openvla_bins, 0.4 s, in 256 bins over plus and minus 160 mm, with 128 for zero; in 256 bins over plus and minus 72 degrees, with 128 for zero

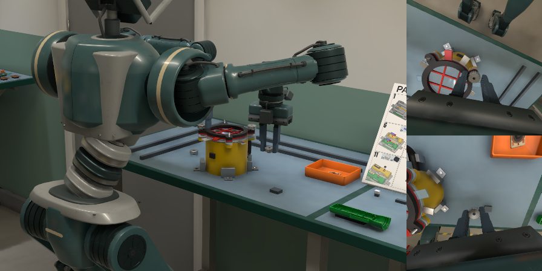R 181 33 1861, -1 96 28, 90 13 -41, 24. L -3 -36 1968, -1 96 28, -85 -16 51, 32. Base. Camera 659, 1 -96 -28

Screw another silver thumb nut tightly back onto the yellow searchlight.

128 108 122 129 62 109 0 128 128 128 129 64 109 50 128 128 128
